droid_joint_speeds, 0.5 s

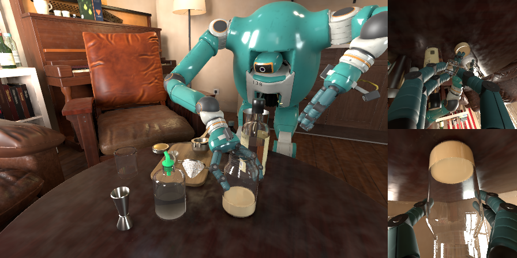R joints 74 40 -49 88 -134 37 97, 637 6 94, 49 59 -64, -76 65 1, 82, tips 0 -48 145, 12 53 146, -12 50 147. L joints 100 80 -68 116 -87 53 51, 530 137 240, 17 -47 -87, 97 -6 22, 15, tips 0 16 145, 12 -19 147, -12 -12 146. Torso joints 240. Camera 1090 85 402, -85 -40 -35, -42 91 -1

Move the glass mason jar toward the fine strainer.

[0.00, 0.00, 0.00, 0.00, 0.00, 0.00, 0.00, 0.14, 0.000, -0.029, 0.000, 0.000, 0.017, 0.000, 0.000, 0.022, 0.000, 0.00, 0.00, 0.00, 0.00, 0.00, 0.00, 0.00, 0.99, 0.000, 0.008, 0.003, 0.000, -0.005, 0.000, 0.000, -0.005, 0.001, 0.000]
